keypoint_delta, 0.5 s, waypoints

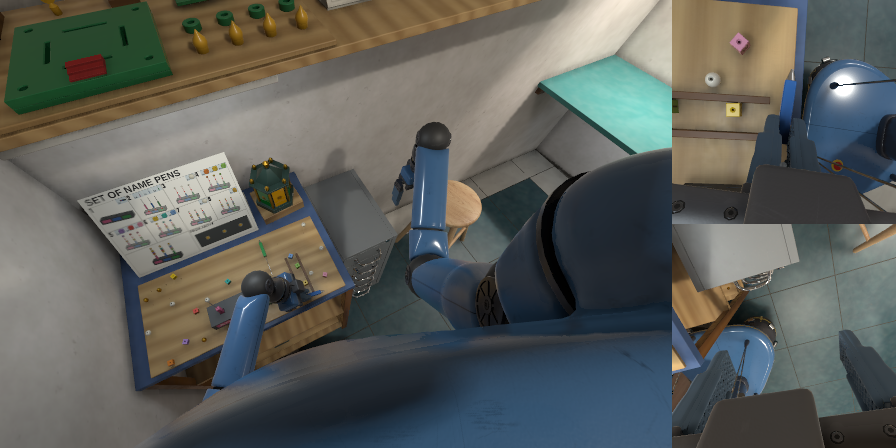R 227 701 506, 0 100 0, 94 0 35, 94. L -95 864 247, 41 90 16, 34 1 -94, 10. Base. Camera 927, 0 87 50, 100 0 0

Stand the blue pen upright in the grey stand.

R500500501 L493454502373523469403523463 B500500500
